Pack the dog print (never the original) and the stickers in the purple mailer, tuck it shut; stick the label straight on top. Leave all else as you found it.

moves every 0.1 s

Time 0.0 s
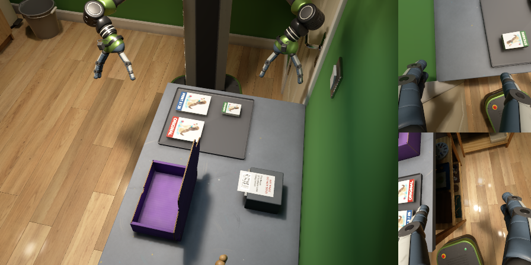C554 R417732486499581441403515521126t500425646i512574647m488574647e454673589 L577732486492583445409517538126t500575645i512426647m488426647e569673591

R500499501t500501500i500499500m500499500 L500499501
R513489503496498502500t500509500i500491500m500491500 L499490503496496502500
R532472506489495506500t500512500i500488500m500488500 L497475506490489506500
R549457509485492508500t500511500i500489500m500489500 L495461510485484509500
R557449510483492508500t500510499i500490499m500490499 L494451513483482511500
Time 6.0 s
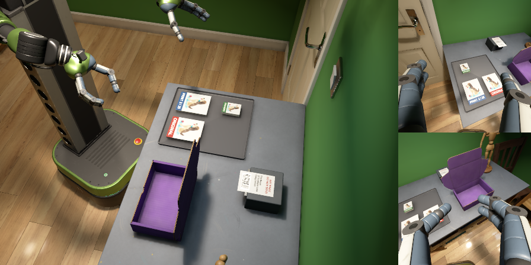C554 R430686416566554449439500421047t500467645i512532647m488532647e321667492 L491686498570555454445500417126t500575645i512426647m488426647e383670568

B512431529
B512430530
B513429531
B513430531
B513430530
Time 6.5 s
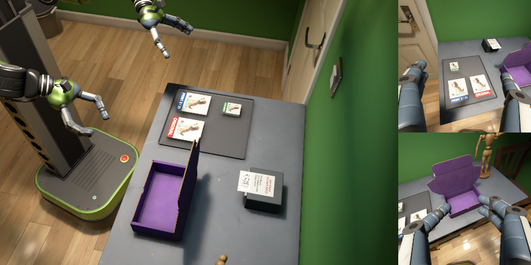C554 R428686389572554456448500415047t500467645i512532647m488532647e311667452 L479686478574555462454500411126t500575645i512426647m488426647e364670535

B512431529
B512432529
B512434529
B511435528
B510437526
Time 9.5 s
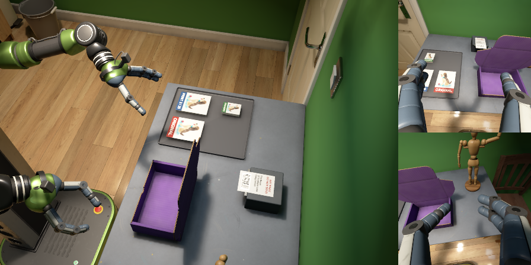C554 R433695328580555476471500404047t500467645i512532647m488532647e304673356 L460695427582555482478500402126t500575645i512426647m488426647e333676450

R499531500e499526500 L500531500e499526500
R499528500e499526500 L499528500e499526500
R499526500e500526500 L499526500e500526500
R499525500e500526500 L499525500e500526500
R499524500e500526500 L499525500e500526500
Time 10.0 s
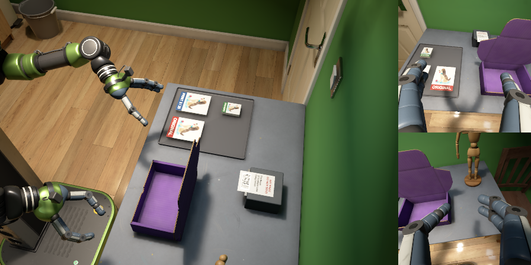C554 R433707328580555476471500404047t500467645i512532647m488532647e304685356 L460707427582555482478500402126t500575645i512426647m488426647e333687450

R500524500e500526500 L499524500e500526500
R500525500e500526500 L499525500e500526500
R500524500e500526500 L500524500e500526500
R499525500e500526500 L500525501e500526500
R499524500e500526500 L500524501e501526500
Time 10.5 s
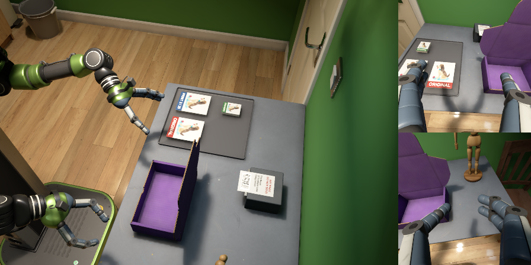C554 R433717328580554476471500404047t500467645i512532647m488532647e304696356 L460717427582555482478500402126t500575645i512426647m488426647e333699450

R499521500e500526500 L499521500e501526500
R499514501e501521500 L499514500e501521500
hold
hold
hold
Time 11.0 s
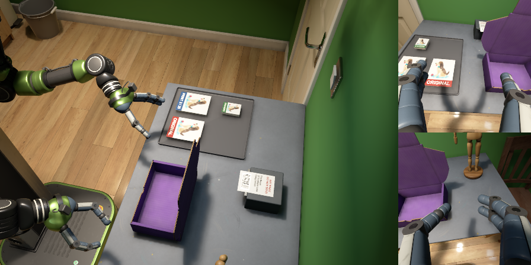C554 R433722328580554476471500404047t500467645i512532647m488532647e304703356 L460722427582555482478500402126t500575645i512426647m488426647e334706450

L509509520501501501500t500497500i500503500m500503500
L519518541502501502500t500495500i500505500m500505500
L527525557503501503500t500495500i500505500m500505500
L528527561504502503500t500495500i500504500m500504500
R500500500 L528527561504502503500t500498500i500501500m500501500
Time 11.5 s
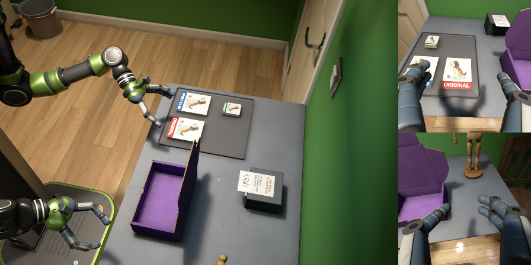C554 R433723328580555476471500404047t500467645i512532647m488532647e304703356 L469731446580558482476503403119t500568646i512432647m488432647e345709447

L528526561504502504500t500489503i500508502m500508502
L527526561504501504500t500497501i500502501m500502501
L527526561504501504500t500491502i500507502m500507502
L527526561504501503500t500502499i500499499m500499499
L526524557504501503500t500495500i500504500m500504500
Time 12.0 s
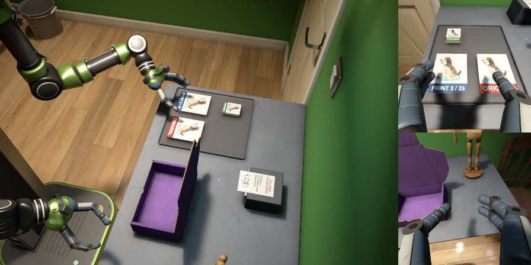C554 R433723328580555476471500404047t500467645i512532647m488532647e304703356 L481743472576562483473506404108t500562647i512437648m488437648e366709455

L518516540t500506498i500497498m500497498
L508508520
hold
Lt500502499
L499498499
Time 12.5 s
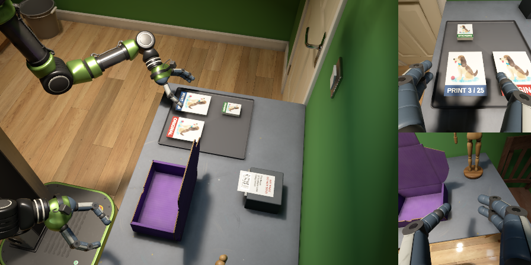C554 R433723328580555476471500404047t500467645i512532647m488532647e304703356 L485746480575564484473508404115t500567646i512435647m488435647e374708461

L500500499
L505508499
L509517497
L513523495
L514525494
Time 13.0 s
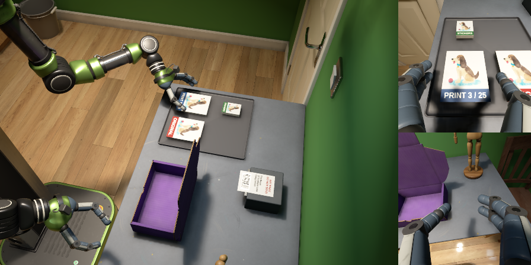C554 R433723328580555476471500404047t500467645i512532647m488532647e304703356 L488752479575564484473508404115t500566645i512435646m488435646e376708461

L514525495
L513524496
L508517497
L504508498
hold
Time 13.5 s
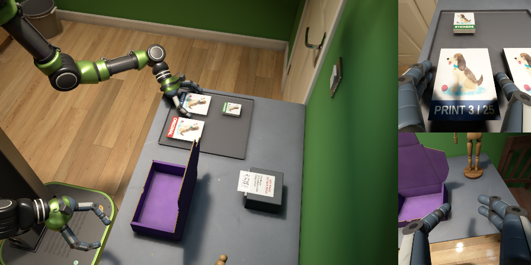C554 R433723328580555476471500404047t500467645i512532647m488532647e304703356 L493760478575564484473508404115t500566645i512435646m488435646e381706463

hold
hold
hold
hold
L498498500
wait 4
Lt500491500i500509500m500509500
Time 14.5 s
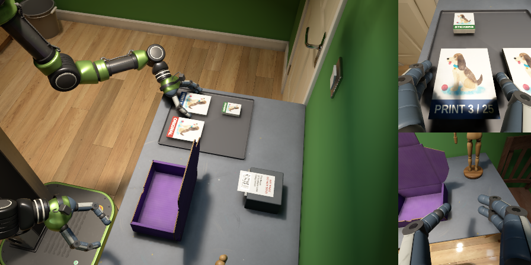C554 R433723328580555476471500404047t500467645i512532647m488532647e304703356 L492760478575564484473508404115t500566645i512435646m488435646e381706463

Lt500498501i500502501m500502501
Lt500494501i500505501m500505501
Lt500496500i500505500m500505500
Lt500497499i500503499m500503499
Lt500497499i500503499m500503499
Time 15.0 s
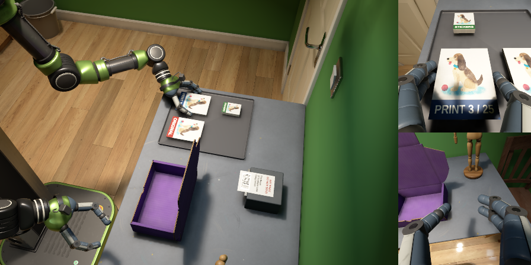C554 R433723328580555476471500404047t500467645i512532647m488532647e304703356 L492760478575564484473508404099t500559646i512443647m488442647e381706463

Lt500501500i500499500m500499500
Lt500496501i500503501m500504501
Lt500491501i500506501m500508501
Lt500487501i500510501m500511501
hold
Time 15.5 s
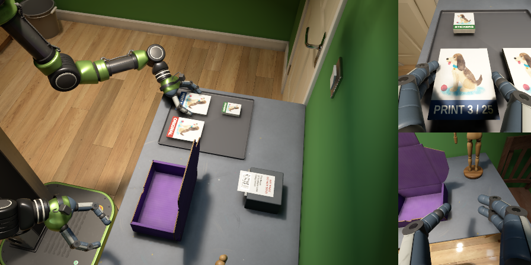C554 R433723328580555476471500404047t500467645i512532647m488532647e304703356 L492760478575564484473508404095t500556646i512447647m488442647e381706463

Lt500489501i500506500m500513501
Lt500489500i500504500m500515501
Lm500516501
Lt500490500m500514501
Lt500493501i500499500m500512501
L498488500t500496501i500496500m500510501
L495469500t500498500i500495499m500509501
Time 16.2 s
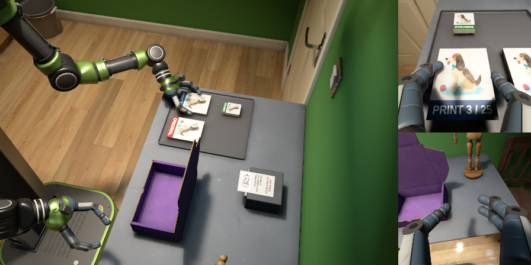C554 R433723328580555476471500404047t500467645i512532647m488532647e304703356 L492760478575564484473508404090t500555646i512454648m488441646e381707463

L491454493500500501500
L487450479t500493500i500501499m500512501
L485458460500500502500t500490501i500504500m500514501
L483472442501500502500i500503500m500513501
L483484430501501503500t500492501m500511501
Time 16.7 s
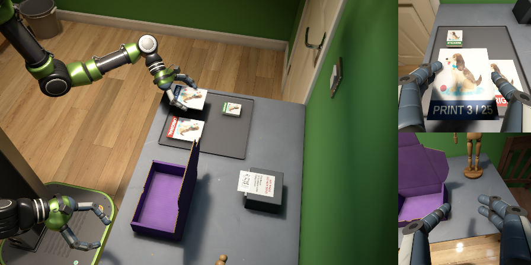C554 R433723328580555476471500404047t500467645i512532647m488532647e304703356 L488742467574566485473508404091t500555645i512453647m488442646e373709457

L483490424500501503500t500494500i500499500m500510501
L483492424500501503500t500496500i500498500m500509501
L483493424500500503500t500497500i500497500m500508501
L483494426500500503500i500497500
L484495427500500503500t500497501i500497500m500507501
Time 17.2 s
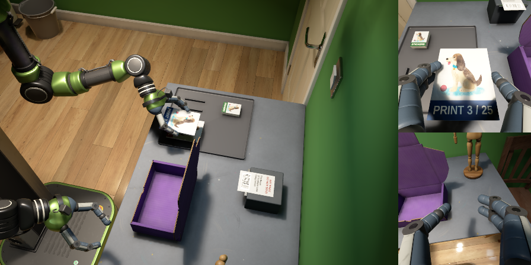C554 R433723328580555476471500404047t500467645i512532647m488532647e304703356 L481738434570570486473508404093t500556645i512451647m488441646e361710451

L485496428500501503500t500496501i500499500m500508501
L486498429500501503500t500494501i500501500m500510501
L487499430500501503500t500491501i500504500m500512501
L487500430t500488500i500505500m500514501
L487500431500500503500
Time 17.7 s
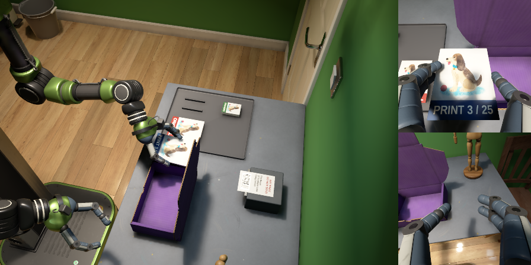C554 R433723328580555476471500404047t500467645i512532647m488532647e304703356 L475738403567573486472507404091t500555645i512453647m488442646e361710451

L487500431500500503500t500491500i500502500m500512501
L488500431500501503500t500494501i500498500m500511501
L488500431500501503500t500496501i500497500m500510501
L490500443t500497501i500496500m500509501
L493499465t500497500i500496500m500508501
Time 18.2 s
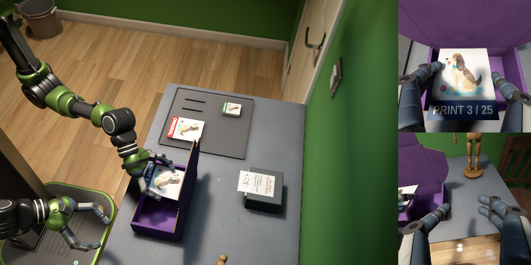C554 R433723328580555476471500404047t500467645i512532647m488532647e304703356 L471738373563576487472507404092t500556645i512452647m488441646e369709445

hold
Lt500494500i500501500m500511501
Lt500492501i500503500
hold
Lt500493501i500501500m500510501
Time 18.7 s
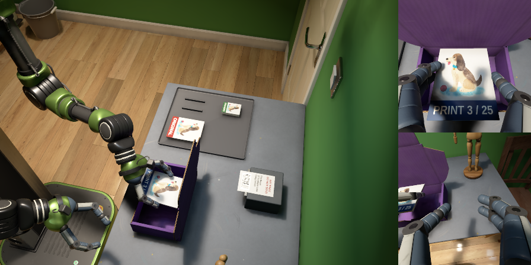C554 R433723328580555476471500404047t500467645i512532647m488532647e304703356 L470738370563576486472506404092t500556645i512452647m488442646e370709444

Lt500495501i500499500m500509501
L500500501t500496501i500498500m500508501
hold
Lt500495500m500509501
L499499501t500492500i500502500m500512501
Lt500490500i500504500m500513501
Li500503500m500512501
L499501501t500494501i500499500m500510501
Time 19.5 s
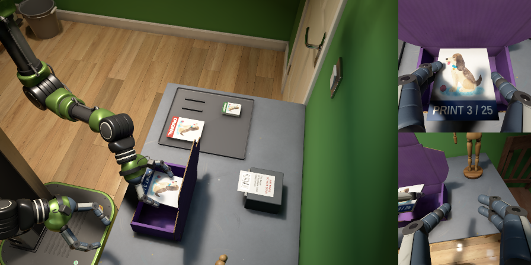C554 R433723328580555476471500404047t500467645i512532647m488532647e304703356 L470739370563576486472506404091t500555645i512453647m488441646e370709444

L501512501501500502500t500496501i500497500m500509501
L503525500501500504500t500497501m500508501
L505534500501500505500t500497501i500497500m500507501
L505537499501500505500t500496500i500499500m500509501
L504536500501500504500t500492500i500502500m500511501
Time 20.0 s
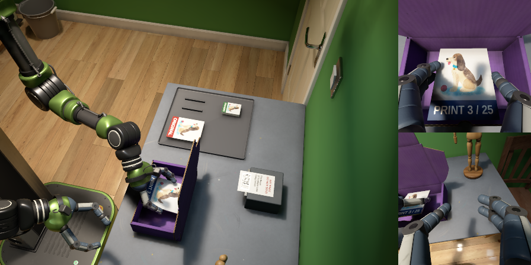C554 R433723328580555476471500404047t500467645i512532647m488532647e304703356 L472751370559580487471506404094t500556645i512450647m488442646e372708442

L503534500501500504500t500489500i500505500m500514501
L502527500
L501520500t500492501i500501500m500511501
L499512501t500495501i500498500m500510501
Lt500496501i500496500m500509501
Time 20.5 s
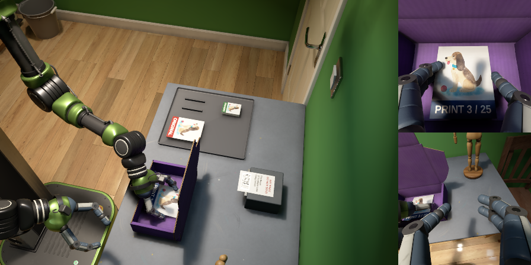C554 R433723328580555476471500404047t500467645i512532647m488532647e304703356 L473761370556582488471506404092t500556645i512453647m488441646e375708441

Lt500497501i500496500m500508501
Li500497500m500507501
Lt500495500i500499500m500510501
Lt500492500i500503500m500512501
Lm500510501
Lt500498501i500501500m500503501
Lt500501500i500497500m500499500
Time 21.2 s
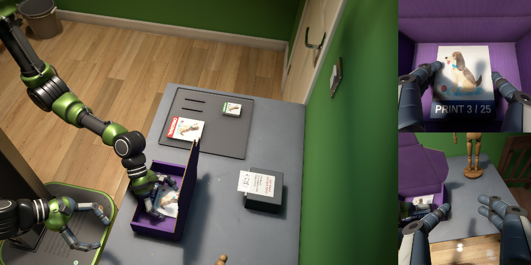C554 R433723328580555476471500404047t500467645i512532647m488532647e304703356 L473761370556582488471506404093t500556645i512452647m488441646e374708441

Lt500503500i500495500m500498500
Lt500504500i500494500m500497500
Lt500505500i500494500m500496500
Lt500510500i500488500m500494500
Lt500510500m500497500
